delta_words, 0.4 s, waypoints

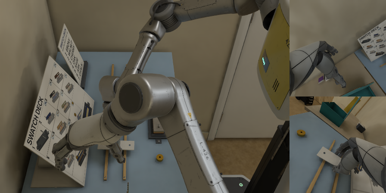R -86 1032 719, -1 100 -2, -1 -2 -100, 38, tips 14 24 134, 26 78 135, 7 78 135, -11 45 61. L -98 597 386, 0 100 0, 100 0 2, 104, tips 9 10 133, 25 -112 135, 6 -113 135, -11 -113 131. Base. Camera 1076, 2 73 69, 100 -2 0

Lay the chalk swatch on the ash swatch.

R right 41 up 35 away 35 cw 24 close 15t500511498i499494499m500495499r500502499 L right 1 up 1 away 1 B500500500
